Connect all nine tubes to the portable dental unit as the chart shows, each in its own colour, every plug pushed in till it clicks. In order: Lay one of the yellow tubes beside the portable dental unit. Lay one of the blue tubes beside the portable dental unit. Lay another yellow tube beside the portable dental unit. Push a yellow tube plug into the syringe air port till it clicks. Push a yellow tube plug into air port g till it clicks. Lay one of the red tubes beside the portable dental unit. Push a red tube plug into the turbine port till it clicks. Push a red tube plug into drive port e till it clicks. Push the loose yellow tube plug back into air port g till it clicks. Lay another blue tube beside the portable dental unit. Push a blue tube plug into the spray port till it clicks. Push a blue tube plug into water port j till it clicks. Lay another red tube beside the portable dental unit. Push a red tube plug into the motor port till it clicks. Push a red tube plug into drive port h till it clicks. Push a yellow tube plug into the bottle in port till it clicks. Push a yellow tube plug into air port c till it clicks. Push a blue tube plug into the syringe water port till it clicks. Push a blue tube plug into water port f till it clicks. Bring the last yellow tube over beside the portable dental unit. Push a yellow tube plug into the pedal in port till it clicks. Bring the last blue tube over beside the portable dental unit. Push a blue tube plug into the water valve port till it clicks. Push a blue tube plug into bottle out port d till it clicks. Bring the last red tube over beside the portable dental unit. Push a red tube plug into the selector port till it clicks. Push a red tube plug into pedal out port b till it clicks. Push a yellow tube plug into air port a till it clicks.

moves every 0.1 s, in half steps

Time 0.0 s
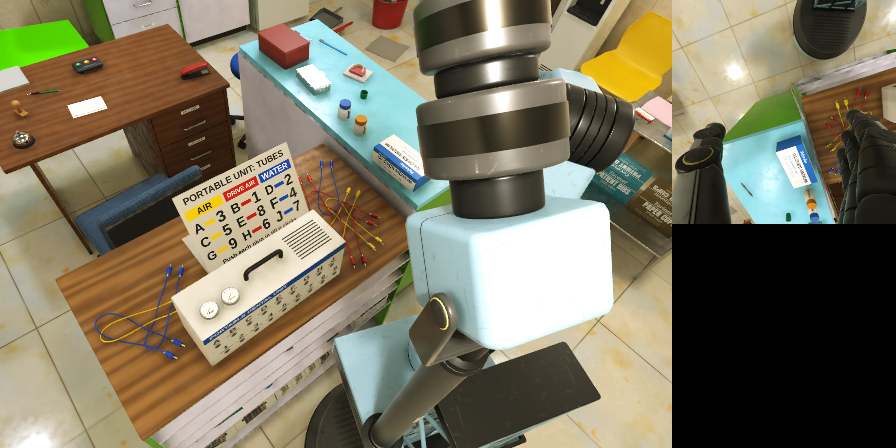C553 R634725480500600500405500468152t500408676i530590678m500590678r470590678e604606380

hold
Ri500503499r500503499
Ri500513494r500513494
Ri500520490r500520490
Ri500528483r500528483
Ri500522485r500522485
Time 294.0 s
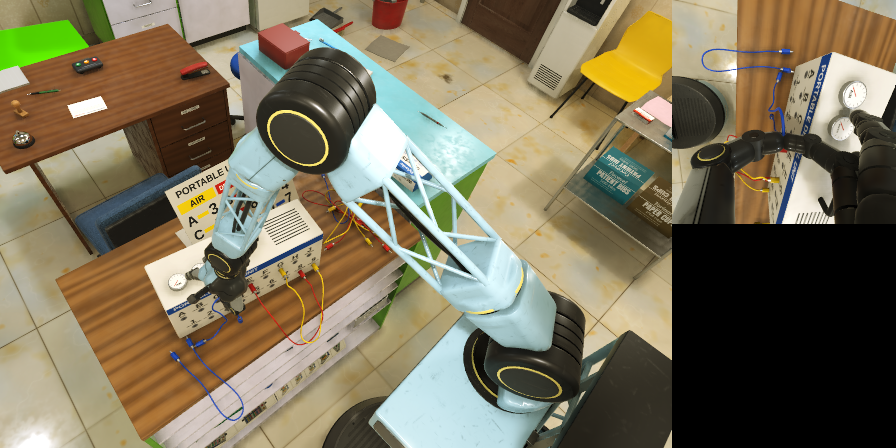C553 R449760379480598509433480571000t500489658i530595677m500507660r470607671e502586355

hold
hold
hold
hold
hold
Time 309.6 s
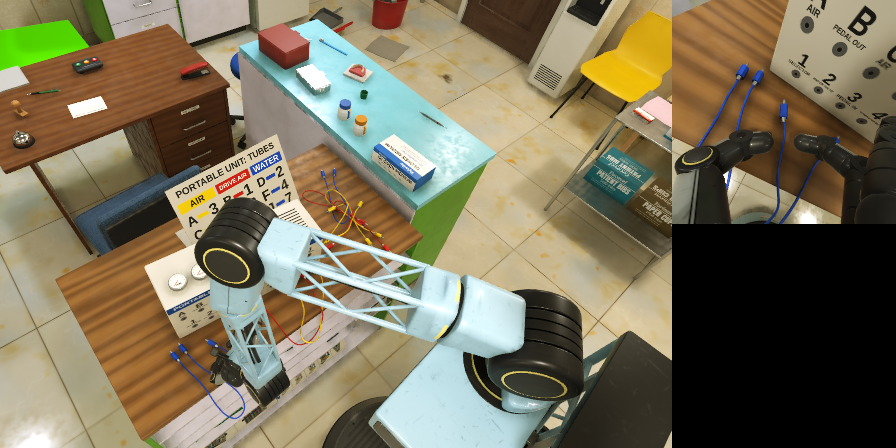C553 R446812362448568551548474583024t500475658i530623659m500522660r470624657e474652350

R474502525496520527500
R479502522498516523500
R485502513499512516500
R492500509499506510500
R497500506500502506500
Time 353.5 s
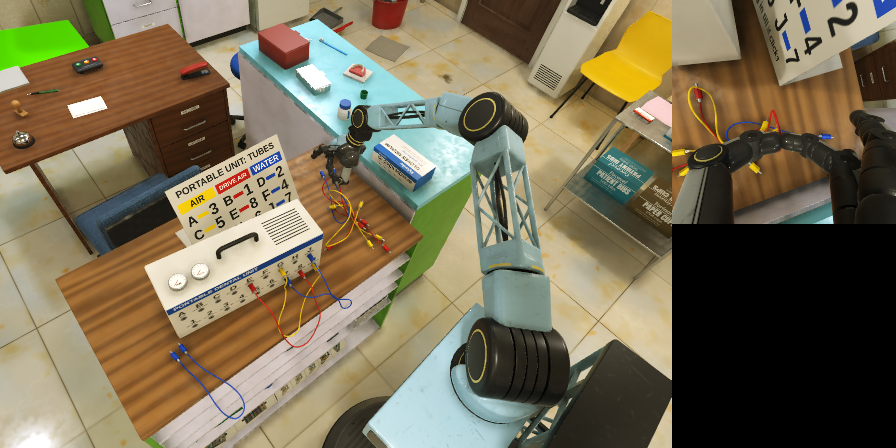C553 R523781512467594499460487591000t500486658i530594676m500504662r470595676e601654436

R529448470504464490500
R528448471504464490500
R528448471504464490500e518458487
R528450471503464491500
R529446473503464491500
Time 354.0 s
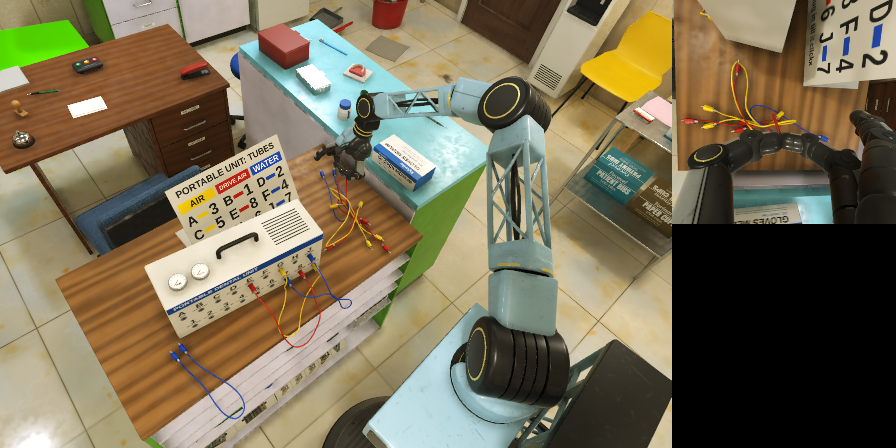C553 R531768504476597494432488572000t500486658i530594676m500504662r470595676e606641432

R526438473503462491500
R524430473503464491500
R521422478504468493500
R517416483504474493500
R511414486504478493500e511446472
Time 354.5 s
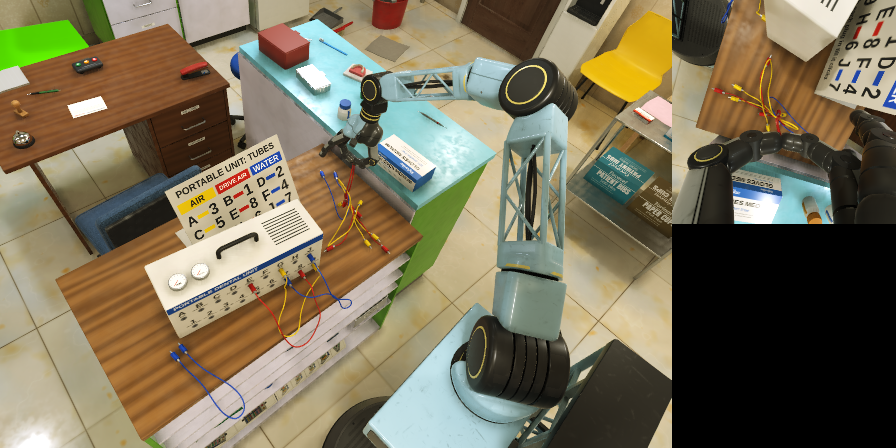C553 R537748498485599493413490548000t500486658i530594676m500504662r470595676e610625425

R505412489504480496500
R505410491506482497500
R505412491506484497500
R504412490504486496500
R503422491504486496500
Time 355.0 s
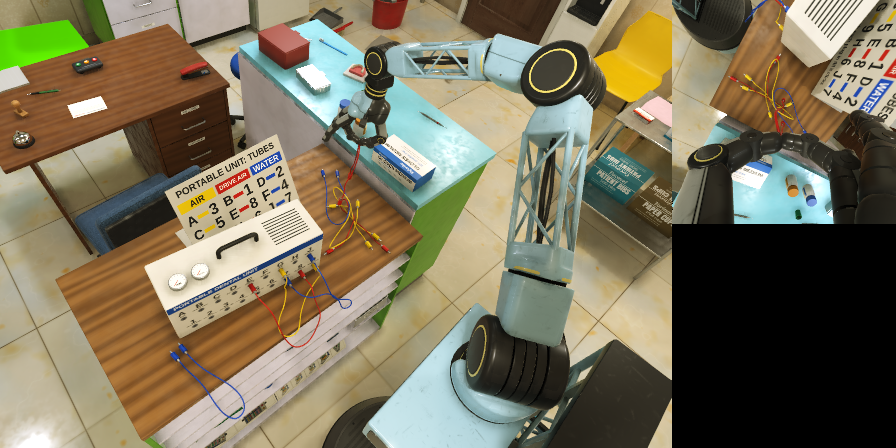C553 R538724495489599497406491533000t500486658i530594676m500504662r470595676e612610416

R503438494503488497500e507472479
R503462497501492499500
R503482500
Rt500512493i500499501m500480485r500498501
Rt500509495i500496502m500485489r500496502
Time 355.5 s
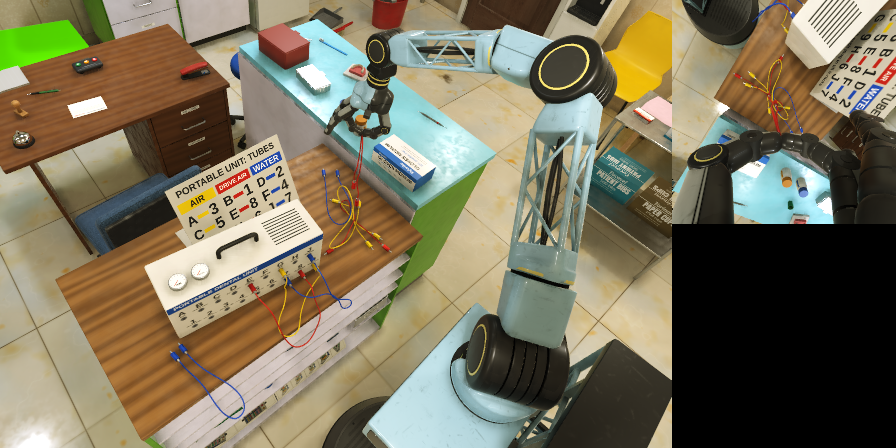C553 R539717494490599497405491528000t500486658i530594676m500504662r470594676e613606413

Rt500507496i500497501m500487491r500497501
R500500500i500499500r500499500
Ri500502499r500501499
Rr500502499
hold
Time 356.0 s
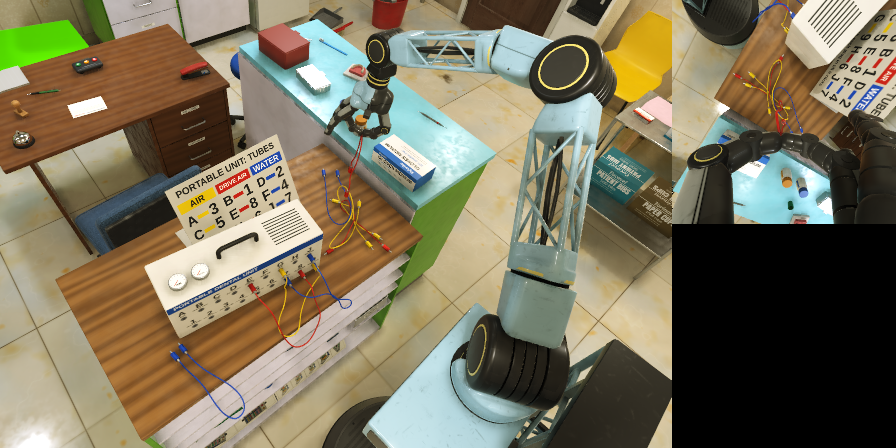C553 R539717494490599497405491528000t500486658i530593677m500504662r470593677e613606413

Ri500501500r500502500
hold
Ri500501500
hold
hold
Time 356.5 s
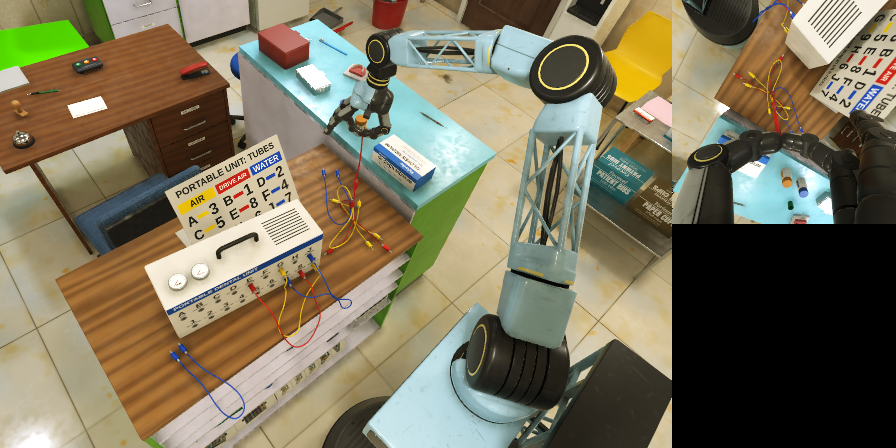C553 R539717494490599497405491528000t500486658i530595676m500504662r470595677e613606413

hold
hold
hold
hold
hold
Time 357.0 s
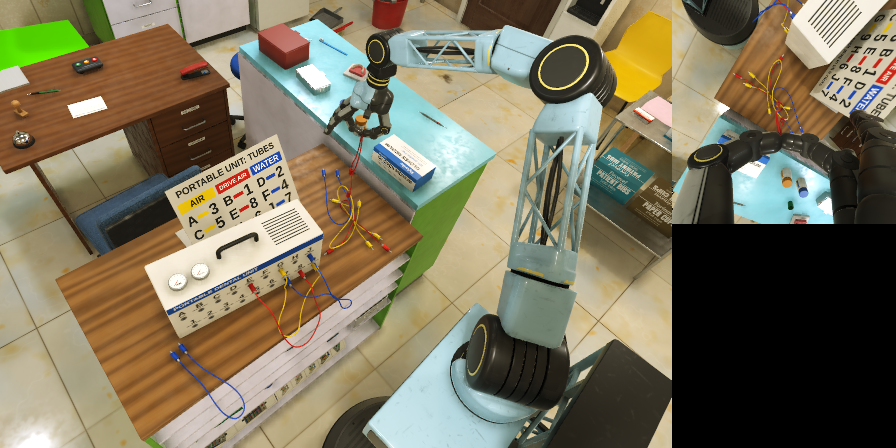C553 R539717494490599497405491528000t500486658i530595676m500504662r470595677e613606413

hold
hold
hold
hold
hold
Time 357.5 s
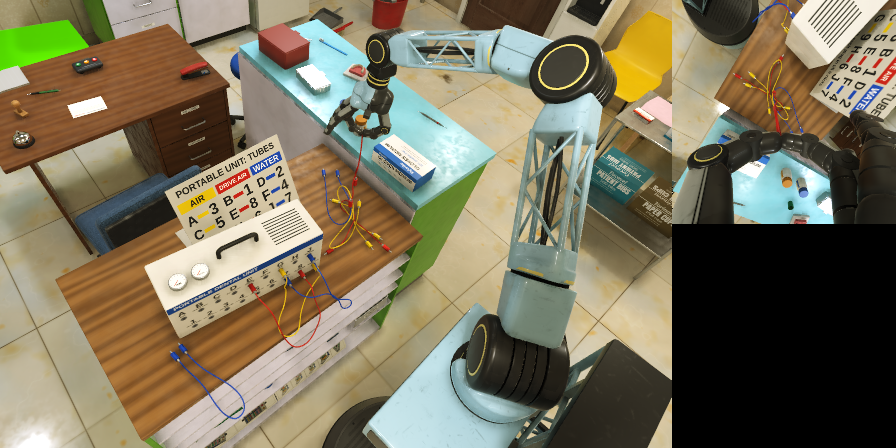C553 R539717494490599497405491528000t500486658i530595676m500504662r470595677e613606413

hold
hold
hold
hold
hold
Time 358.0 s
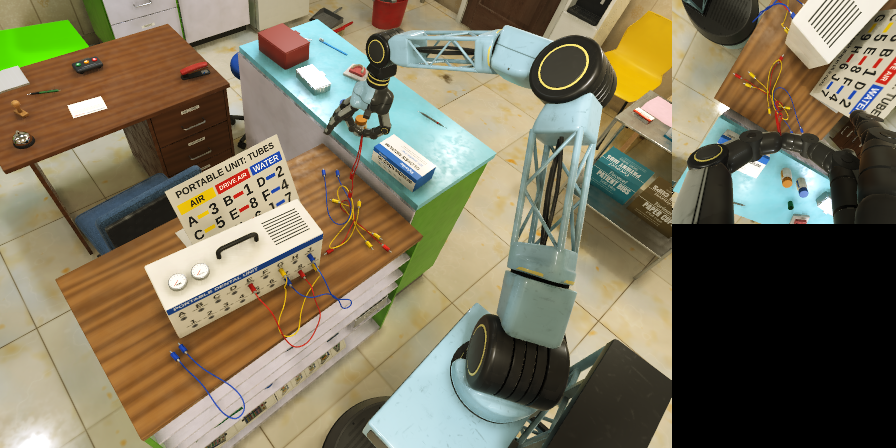C553 R539717494490599497405491528000t500486658i530595676m500504662r470595677e613606413

hold
hold
hold
hold
hold
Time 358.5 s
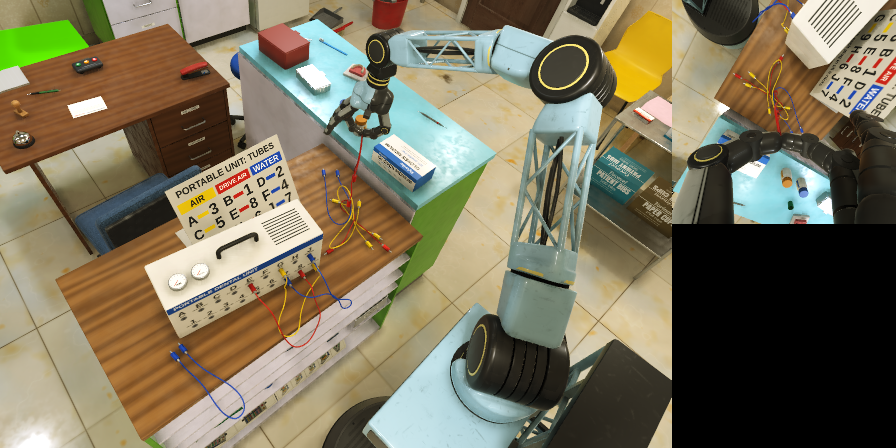C553 R539717494490599497405491528000t500486658i530595676m500504662r470595677e613606413

hold
hold
hold
hold
hold
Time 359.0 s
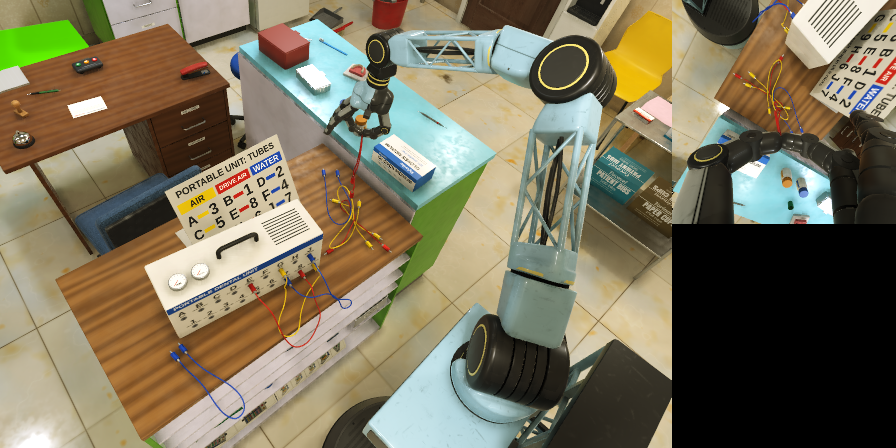C553 R539717494490599497405491528000t500486658i530595676m500504662r470595677e613606413

hold
hold
hold
hold
hold
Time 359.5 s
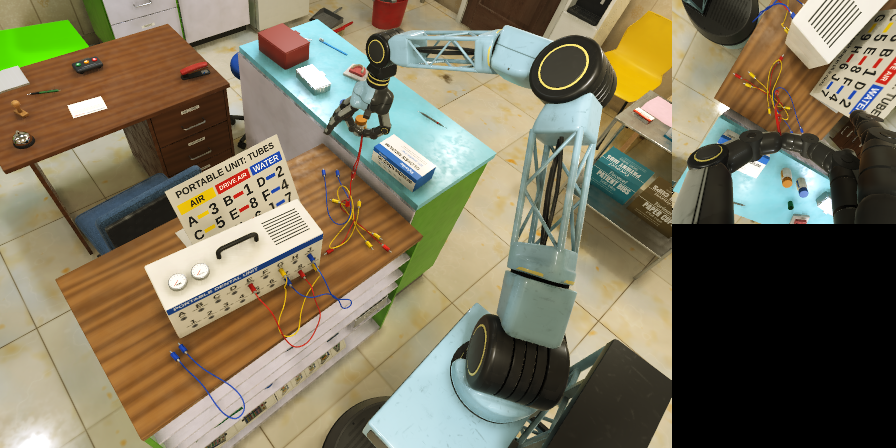C553 R539717494490599497405491528000t500486658i530595676m500504662r470595677e613606413

hold
hold
hold
hold
hold
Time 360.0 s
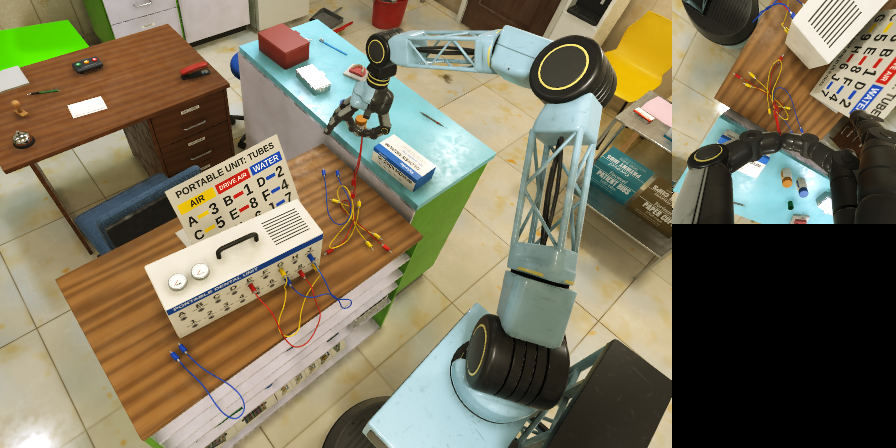C553 R539717494490599497405491528000t500486658i530595676m500504662r470595677e613606413

R500492500
R500480500e499480499
R500464500e500464500
R499452499e499454499
R500448500e500454497
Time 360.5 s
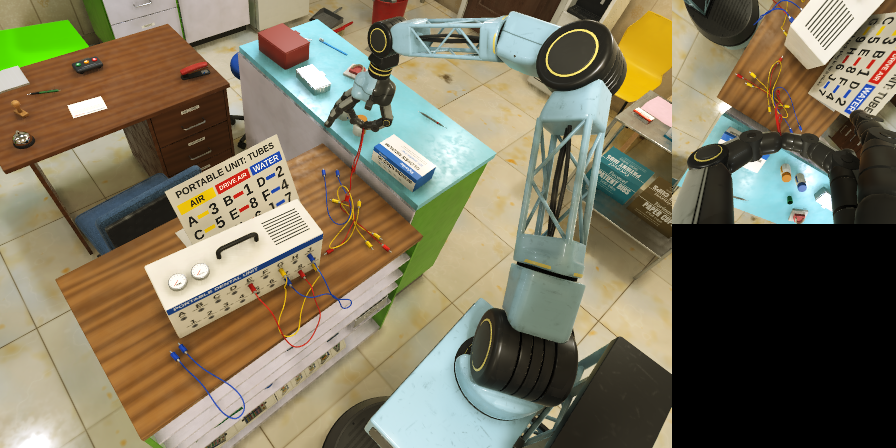C553 R539708495490599497405491528000t500486658i530595676m500504662r470595677e613599413

R500452500e500456497
R500458500e500460500
R499462499e500462500
R500466500e501462501
R501476499e501468504
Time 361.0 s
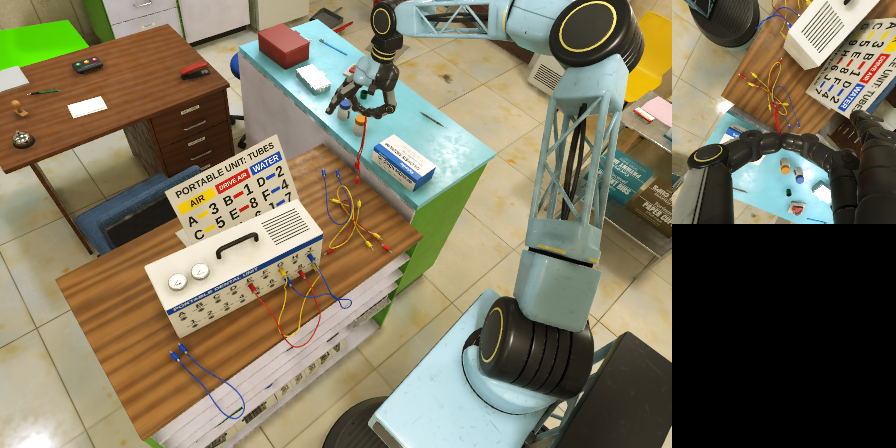C553 R539697495490599497405491528000t500486658i530595676m500504662r470595677e613588413

hold
hold
hold
hold
hold
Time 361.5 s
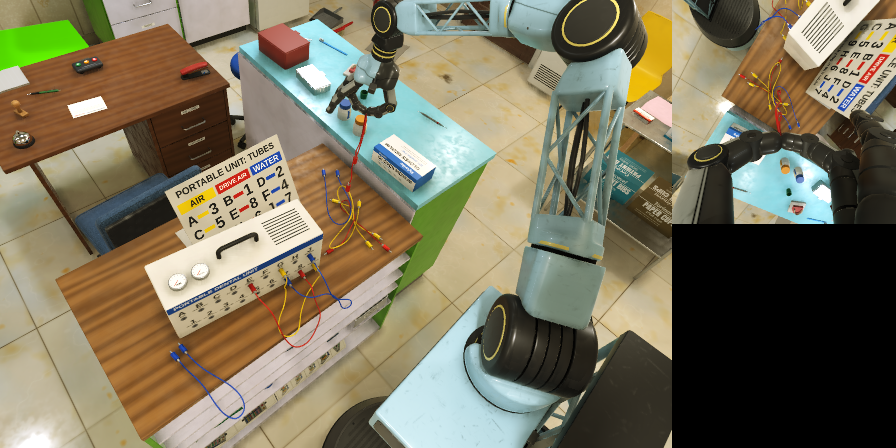C553 R539697494490599497405491528000t500486658i530595676m500504662r470595677e613586413

hold
hold
R499498496
R497498492
R495498485500502500500
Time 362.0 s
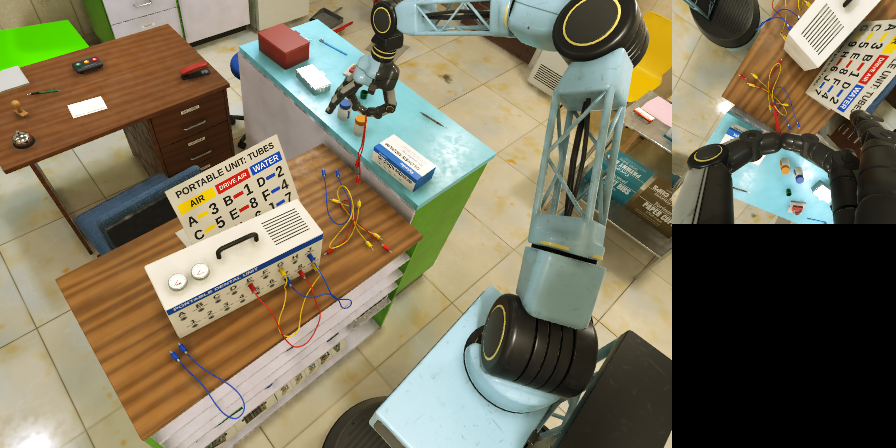C553 R538697493490599497405491529000t500486658i530595676m500504662r470595677e613585413

R495496476
R494496466501504501500
R491496458
R488492449500504500500
R483492442500506500500
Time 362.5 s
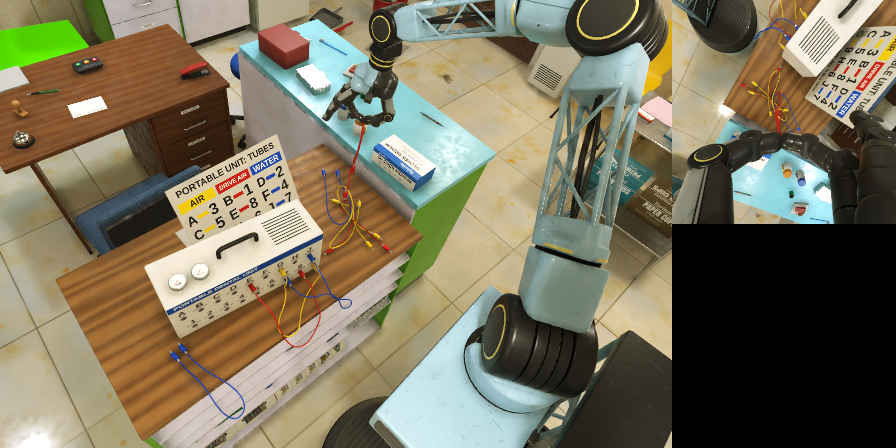C553 R536695482490599499406491532000t500486658i530595676m500504662r470595677e613579407

R480494434501506501500t500508495m500486490e502462466
R479494424501506501500t500507496m500487491e502460463
R474492417501506501500
R469492414500508503500t500509495m500485489
R462494410500508503500t500508495i500499500m500486490r500499500
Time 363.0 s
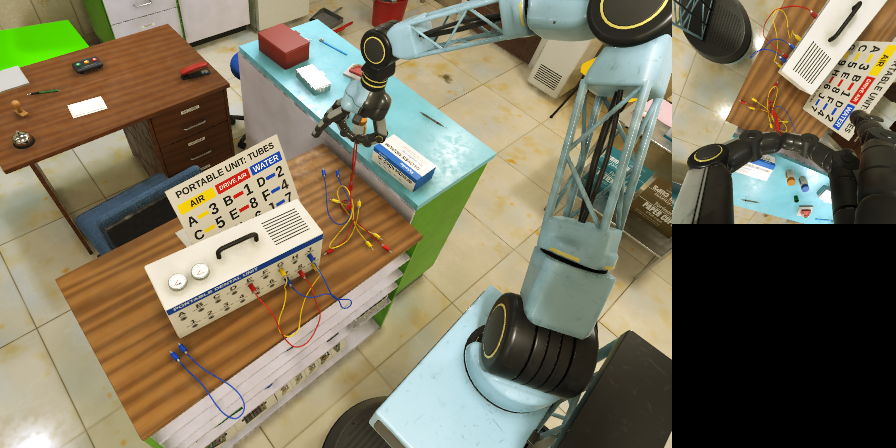C553 R529694461488599501408488538000t500486658i530595676m500504662r470595677e611567396

R459496407500508503500t500509495m500485489
R453498410501510501500t500510494m500483487e471464458
R447500413501510501500t500512493i500501500m500480485r500501500
R440502418500508503500t500513492m500478484
R436504422500508503500t500515491m500476482
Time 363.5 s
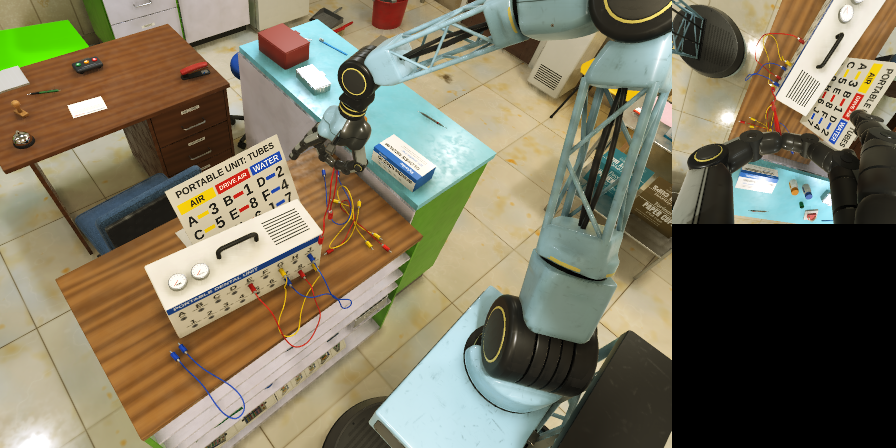C553 R514695437487599504412486546000t500486658i530595676m500504662r470595677e601557384

R434506425500508503500t500515490m500475480
R428508428500508503500e450488483
R422512431501508504500e445494488
R420512436501510504500e439496488
R418512438501510501500e435500490
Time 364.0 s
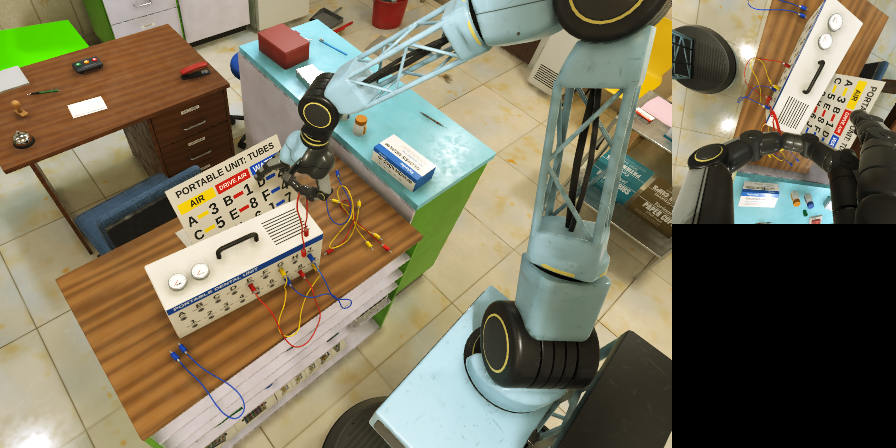C553 R494698418485599507417483554000t500487658i530595677m500504662r470595677e585554379

R415514438501508501500
R413516441501508504500
R413518444501508504500
R416520446503508503500
R417522451503508503500e426516493
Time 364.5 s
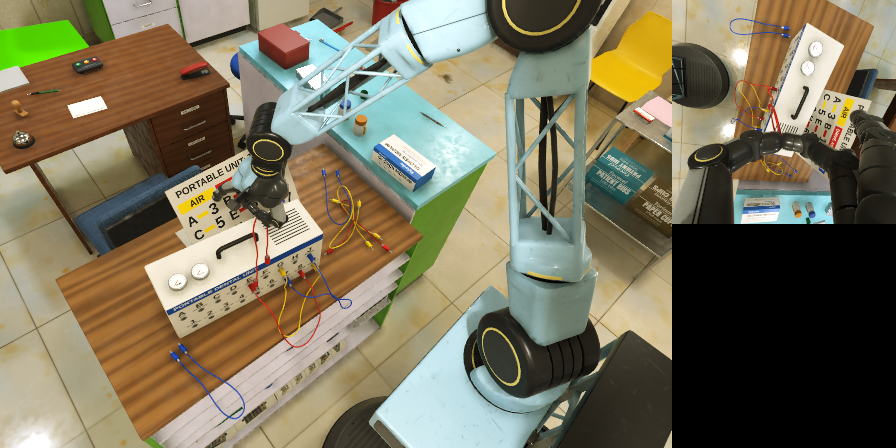C553 R470703403483598510422481560000t500487658i530595677m500504662r470595677e565556376

R417528453501508504500
R419532458501508504500
R421538460501508504500
R422544466503508503500
R427548472503508503500
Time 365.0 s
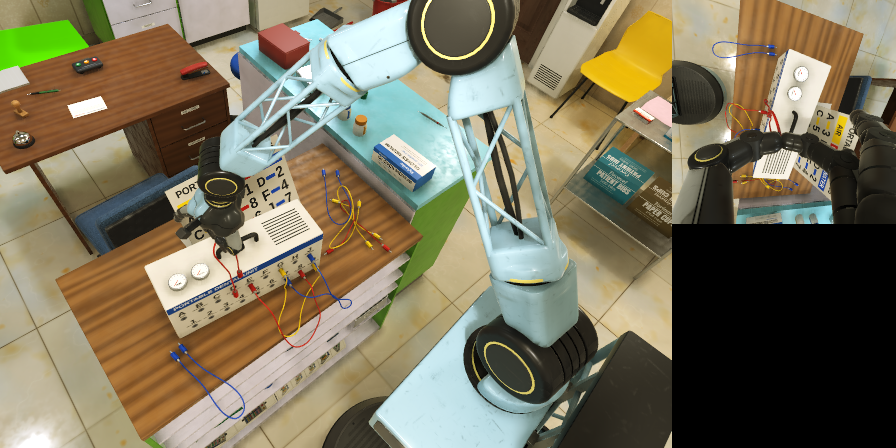C553 R448713392482598512428479566000t500487658i530595677m500504662r470595677e543563375

R433550477503508506500e428536491
R442548483503508506500
R447548488501508504500
R455546492503506503500
R462544496503504503500
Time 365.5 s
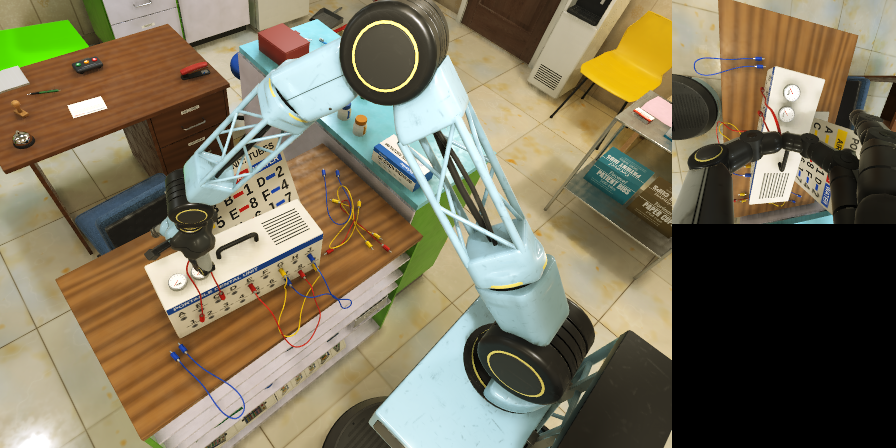C553 R432726388481597515433476571000t500487658i530595677m500504662r470595677e525574373

R467538499501504504500
R476538502
R482550502501502501500
R487566502501502501500t500514491i500499500m500477482
R496574490e455540490
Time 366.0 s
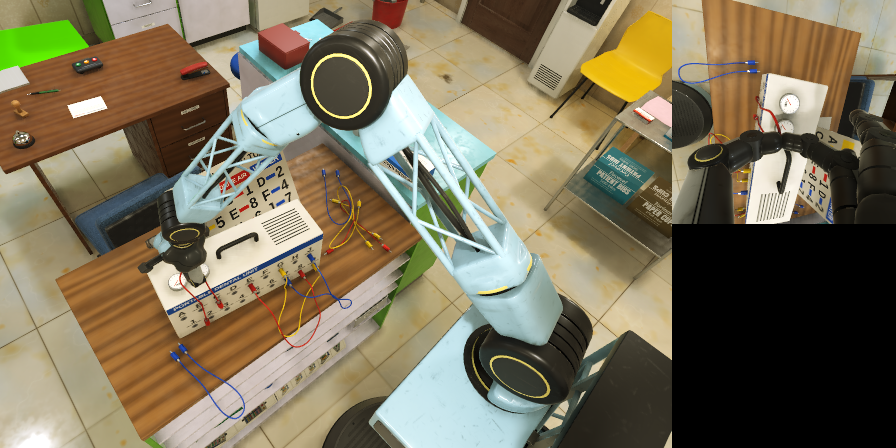C553 R426741388480597515436475572000t500487658i530594677m500504662r470595677e513584372

R508576480501502501500t500515490m500475480e454534478
R522570471i500501500e454524461
R526562461e454518447
R529558456
R532556456t500514491i500499500m500477482
